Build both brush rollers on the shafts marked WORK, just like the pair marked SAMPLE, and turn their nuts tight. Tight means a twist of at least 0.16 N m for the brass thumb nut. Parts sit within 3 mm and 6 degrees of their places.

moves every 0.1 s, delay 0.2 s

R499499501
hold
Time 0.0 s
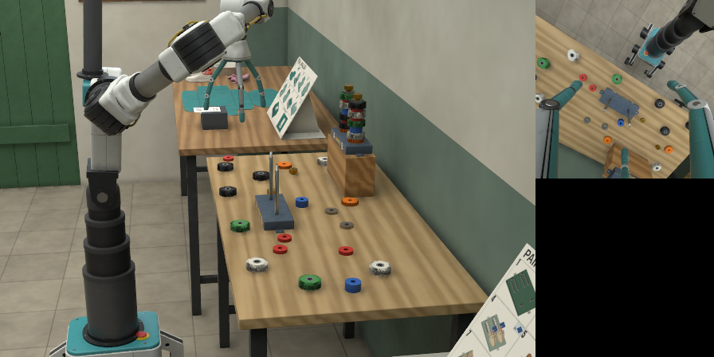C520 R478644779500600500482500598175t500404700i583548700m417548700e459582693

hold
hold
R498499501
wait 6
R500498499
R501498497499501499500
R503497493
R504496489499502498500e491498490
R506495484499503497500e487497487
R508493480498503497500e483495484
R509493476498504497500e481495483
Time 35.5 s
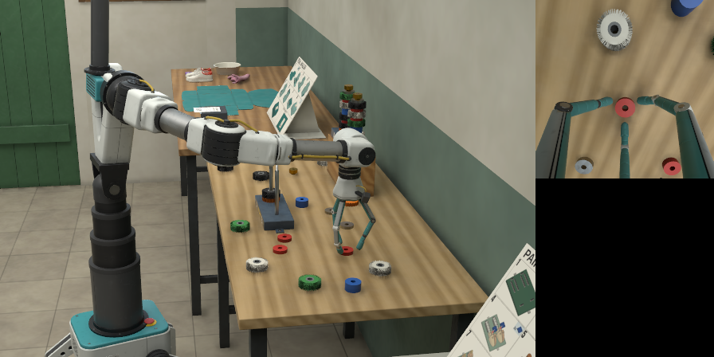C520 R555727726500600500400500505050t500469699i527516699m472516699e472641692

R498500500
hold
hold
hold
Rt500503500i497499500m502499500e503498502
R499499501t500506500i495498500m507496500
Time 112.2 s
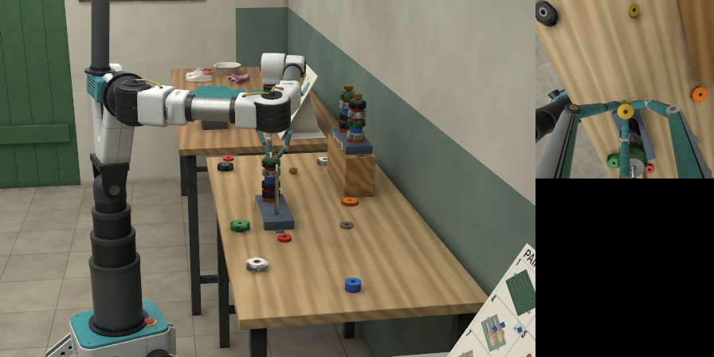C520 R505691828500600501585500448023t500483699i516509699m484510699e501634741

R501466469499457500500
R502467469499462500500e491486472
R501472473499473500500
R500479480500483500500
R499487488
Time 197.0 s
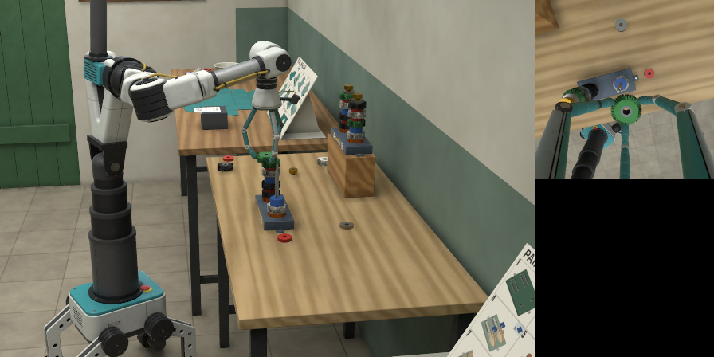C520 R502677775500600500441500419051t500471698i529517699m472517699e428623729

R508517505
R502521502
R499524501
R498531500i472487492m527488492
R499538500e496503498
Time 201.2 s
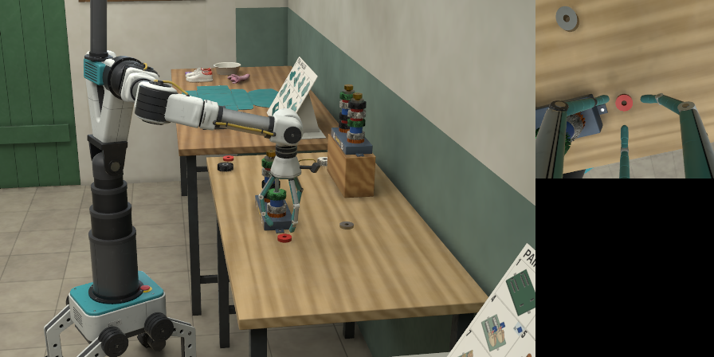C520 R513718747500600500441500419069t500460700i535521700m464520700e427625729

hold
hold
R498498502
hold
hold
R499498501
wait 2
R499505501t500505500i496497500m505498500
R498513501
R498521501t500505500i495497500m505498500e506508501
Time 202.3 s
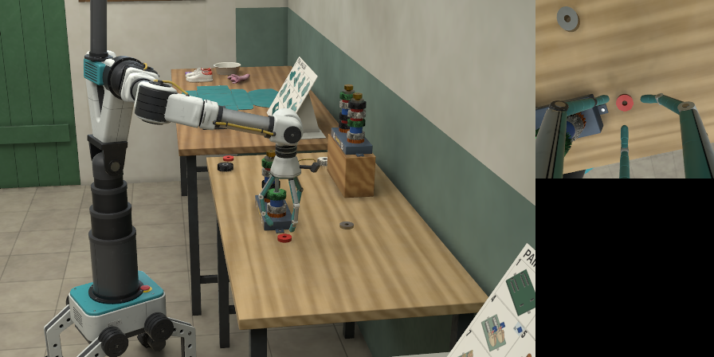C520 R513718747500600500441500419068t500460700i535521700m465520700e427625729

R498525501t500505500i495497500m504497500
R498522501t500506499i493496499m507496499
R498517501t500502500i498499500m502499500
R498509501
hold
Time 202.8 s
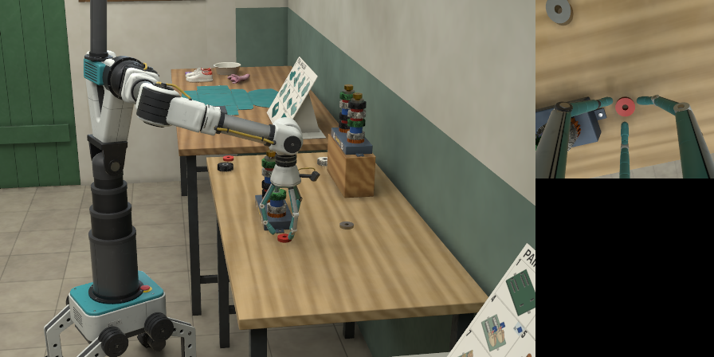C520 R513727748500600500441500419048t500469699i526515699m474515699e429626729

hold
hold
hold
R499500500t500505500i495497500m505497500
Rm509495500
Rt500505500i495497500m504497500
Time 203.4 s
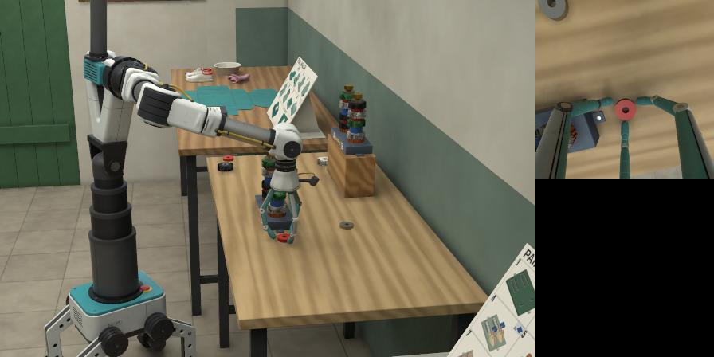C520 R513728748500600500441500419048t500470700i526515700m474516700e429627729

R498499501t500505500i495497500m504497500
Rt500501499i498499499m502499499
R498498501t500507498i489494497m511494497
R499493501t500515495i480489493m519489493
R499484501t500519494i475486491m524486491
R498468504
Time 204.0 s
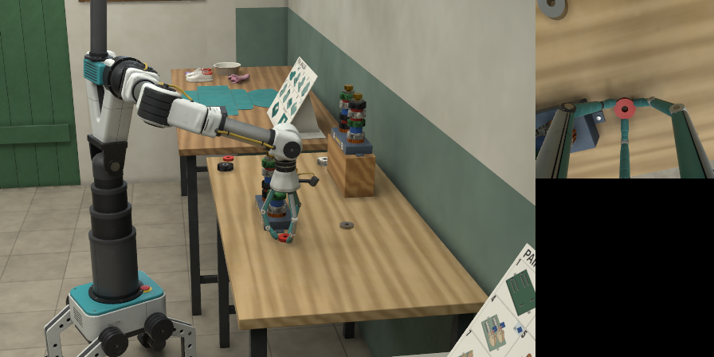C520 R513729748500600500441500419034t500476699i521512699m480511699e429626729

R497453507
R496440512t500516495i476485490e491495498
R496432517m524488491e494496499
R495428521e498496500
R494428523e502496501
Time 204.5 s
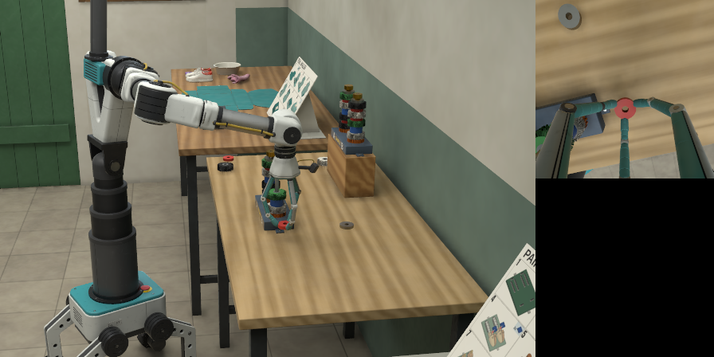C520 R512714750501600500441500419033t500477698i520512699m481511699e425624728

R493432526e506497502
R493438529
R493447533
R493457536
R492468539
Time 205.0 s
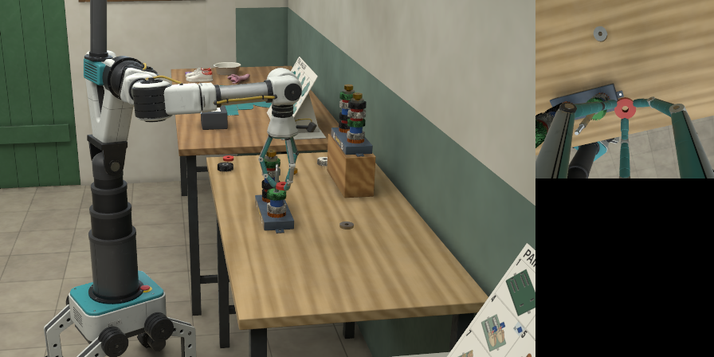C520 R510686761501600500441500419033t500477698i521512699m481511699e426623729

R491479540
R492488535
R493494527
R495497517
hold
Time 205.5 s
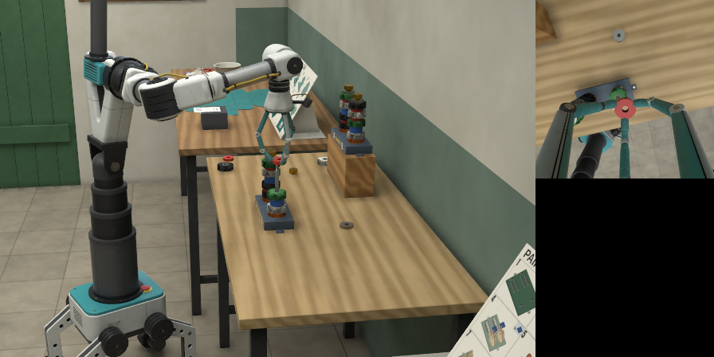C520 R508678774500600499441500419033t500477698i521512699m481511699e432623730

hold
R499499501
hold
hold
hold
R497504501t500516496i476484490m525489491
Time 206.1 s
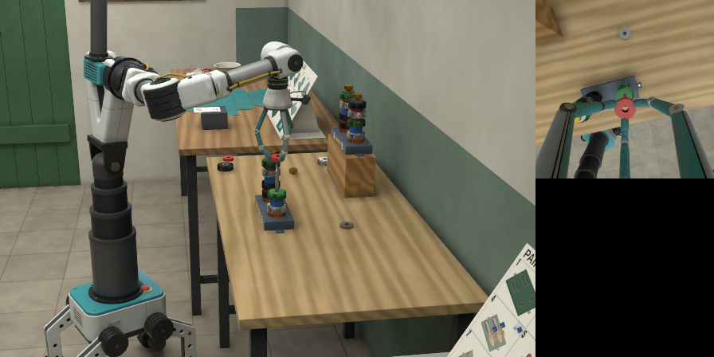C520 R507678777500600500441500419033t500477698i521512699m481511699e433623731

R496509501e496503498
R496516501
R497520501i475486491m523488491
R498524500
R498528500
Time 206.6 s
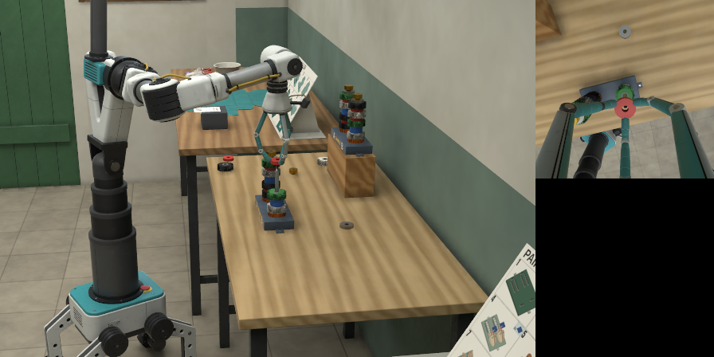C520 R507682777500600500441500419033t500477698i522511699m482511699e432623730

R498533500
R498538501
R499537501
R499533501
R499524500e501504500
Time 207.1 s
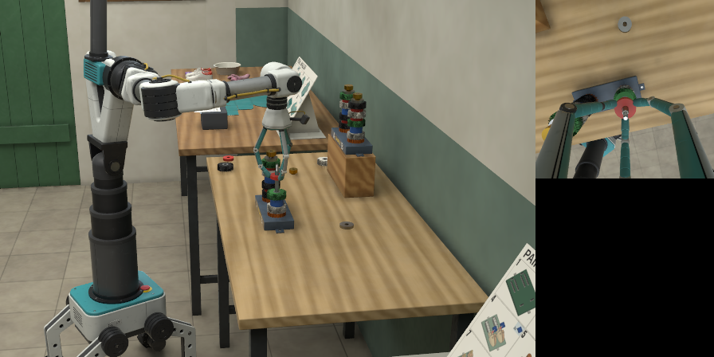C520 R507696777500600500441500419033t500477698i522511699m482511699e431623730

R499516500
R499508501
Rt500515496i474486490
hold
hold
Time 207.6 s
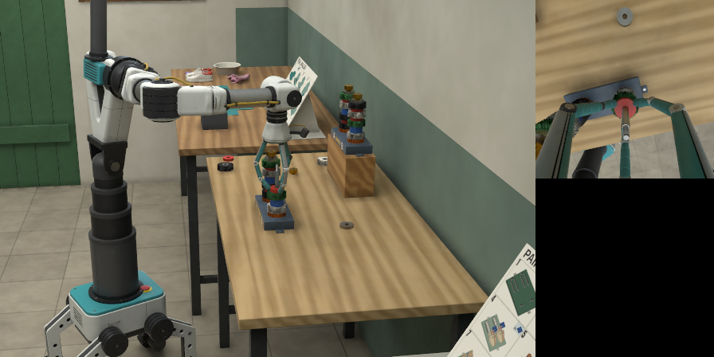C520 R507703777500600500441500419033t500477698i521512699m482511699e431624730

hold
Rt500508498i487493496m512494496
R499497500t500499500i500500501m500500501
Ri501500500m499500500
R499496500t500498500i501500500m499500500
R498491500t500498500i501500499m499501499
R498483501t500498500i502501500m499501500
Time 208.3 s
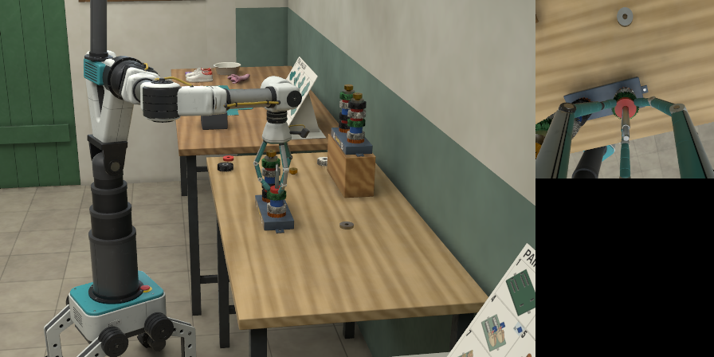C520 R507702777500600500441500419037t500475698i523513700m480512700e431624730

R498467501t500492501i507504500m491505500
R498455501t500486501i511507500m486507500
R499449502t500482501i514508500m484509500
R500451506t500485500i513508500m486507500e510504503
R503459517500499500500i508505500e517506505
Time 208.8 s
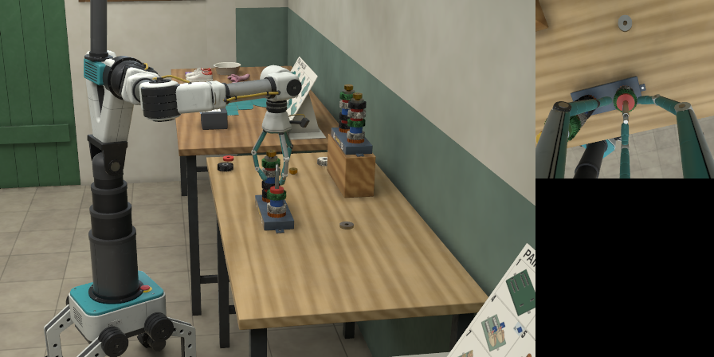C520 R507690777500600500441500419067t500459700i535520700m466520699e430623730

R506467529m496502500
R510476545500497500500
R513482559500496500500
R515488568500495500500
R517493573500493500500
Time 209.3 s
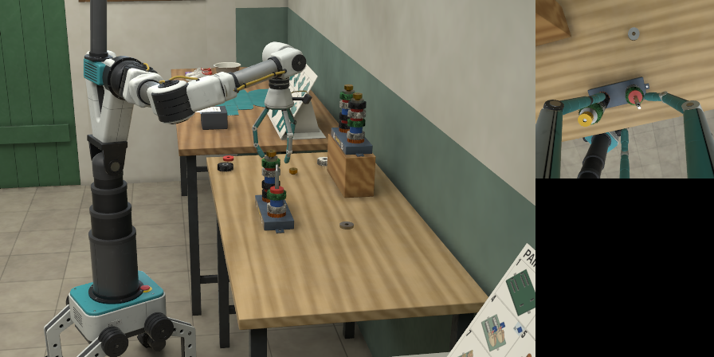C520 R510678789501600500443500418085t500451699i542524700m458524699e442626734

R517495575500492500500
R517497576500492500500
R517497576500492500500
R517498576500491500500
R516498575500491500500e549513557
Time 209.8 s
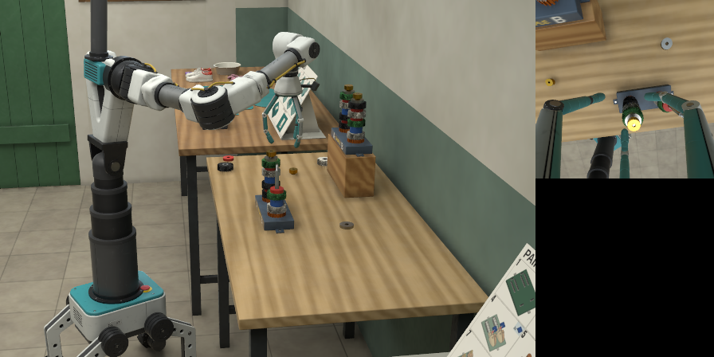C520 R518676820500600500452500412085t500451699i542524700m458524699e467634751

R516498575500491500500e544502558
R516497575500491499500e538491556
R517497576500491499500e533483555
R517497576500491499500e529480556
R517497575500492499500e526479560
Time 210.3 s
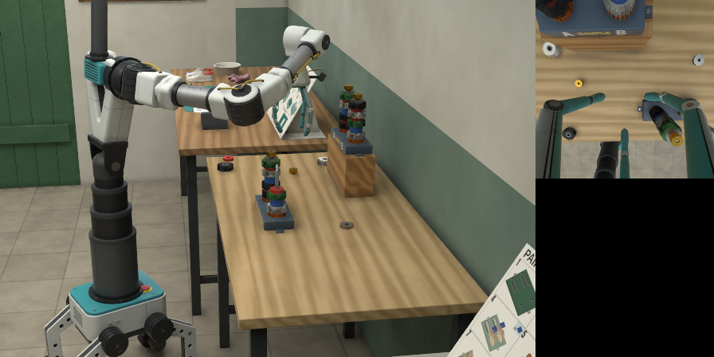C520 R525676847499600500462499407085t500451699i542524700m458524699e485635774

R517497575500492499500
R517497574501492499500
R517498575501491499500
R517498575501491499500
R517500573500491499500
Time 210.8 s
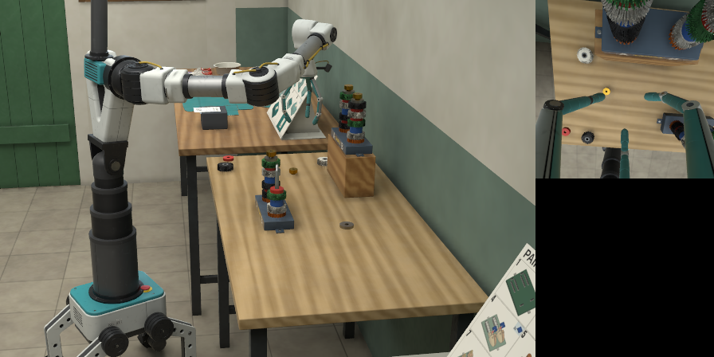C520 R532676876499600500473499404085t500451699i542524700m458524699e495629800

R517502571500492499500
R517507565501492499500
R517511560501493498500
R516516551501494498500
R516521542500494498500
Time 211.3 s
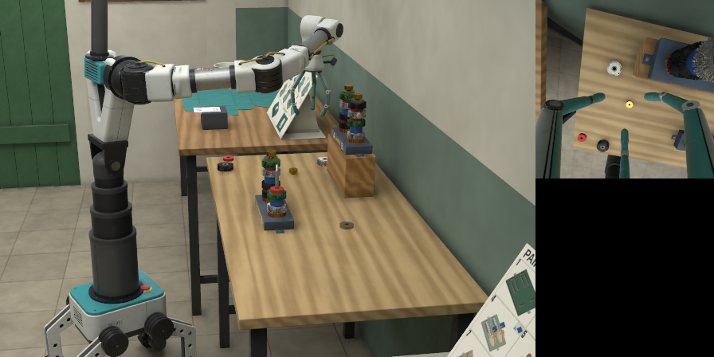C520 R540678903499600500484499401085t500451699i542524700m458524699e497626828

R515527533500495499500
R515532525500495499500
R515539516501495499500
R515546508501495499500
R516555501501495499500
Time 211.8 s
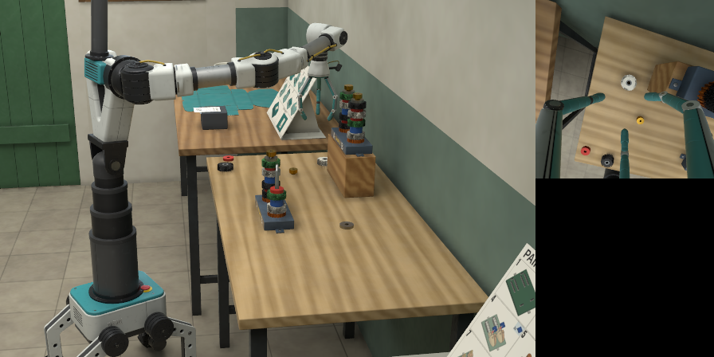C520 R547689917499600499491499400085t500451699i542524700m458524699e494629845

R515561497500496499500
R514559496500497499500
R510552496
R506539497
R502526498
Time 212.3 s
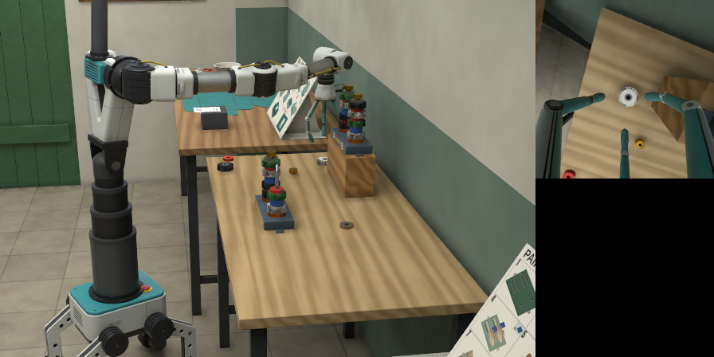C520 R553711916500600500496500400085t500451699i542524700m458524699e493639849

R500514499
hold
hold
hold
R498499500
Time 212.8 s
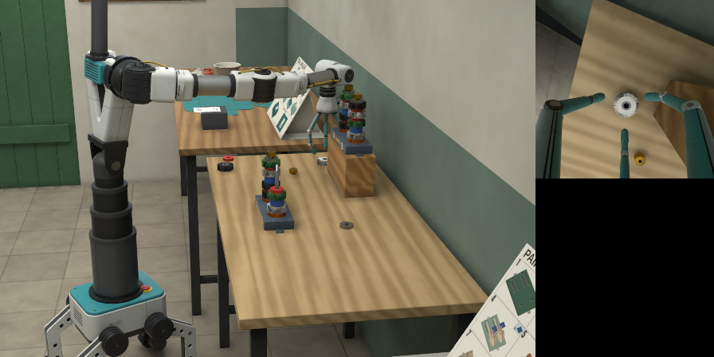C520 R554718916500600500497500400085t500451699i542524700m458524699e493642850

hold
R498500500t500503500i498499500m503499500
R497504498t500505500i496498500m504498500
R497511497t500505500m504497500
R497518496t500505500i496497500m504497500
R497522497t500504500i496497500m504498500
R497519498t500505499i493496499m507496499
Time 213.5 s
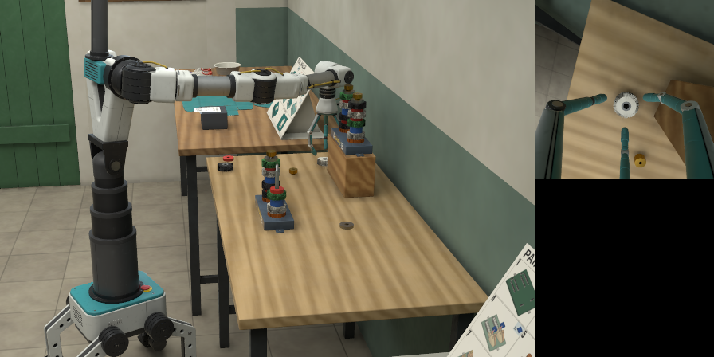C520 R554720915500600500497500400076t500456699i539523700m461522699e493644849

R497515499t500501500i498499500m502499500
hold
hold
hold
hold
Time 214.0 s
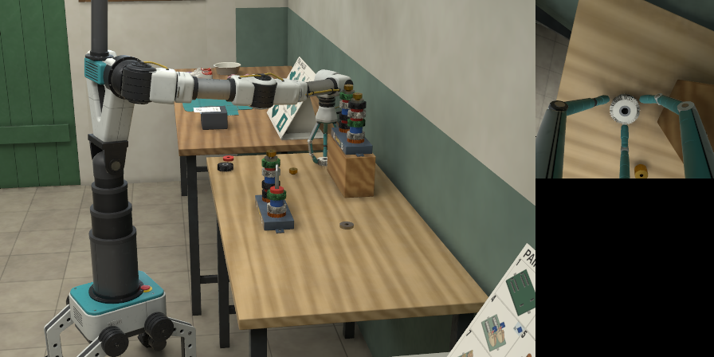C520 R554727915500600500497500400067t500460699i535520700m466520699e492647849

hold
hold
R497499499
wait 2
R497498499
hold
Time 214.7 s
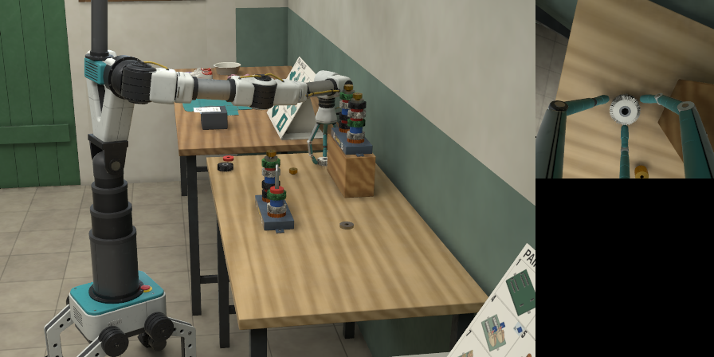C520 R553727915500600500497500400067t500459699i535520700m466520699e492647848

hold
hold
R498499500t500503500i497499500m502499500
Rt500508500i495498500m504498500
R498500500t500505500m504498500
Rt500505500i496497500m504498500
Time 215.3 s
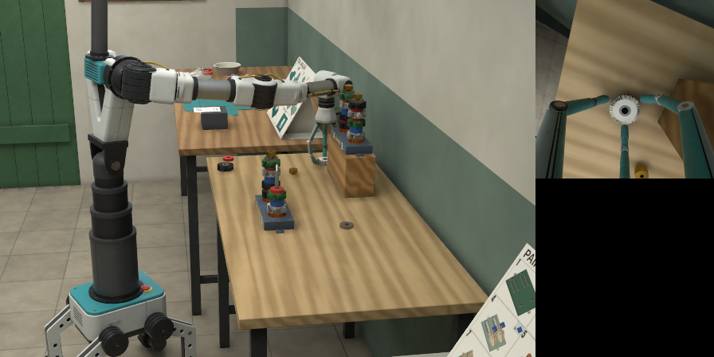C520 R553727915500600500497500400064t500461699i533519700m467519699e493647848

Rt500505500i496497500m504497500
R498497500t500501500i500499500m504497500
R498492500t500506498i491495498m508495498
R497484499t500514496i481489495m517490495
R492472497t500521494i473485491m524486492
